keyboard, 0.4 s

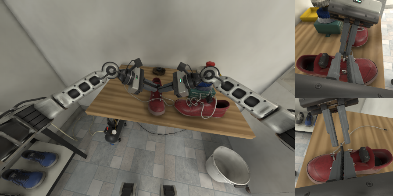R 69 316 376, -80 55 25, 5 -35 93, 4. L 32 301 374, 84 52 15, -5 35 -94, 15. Base. Camera 431, 0 71 71, 100 0 0

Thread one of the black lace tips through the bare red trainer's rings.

R> r1 k1 e1 l4 x4 L> a17 w2 i1 q1 j1
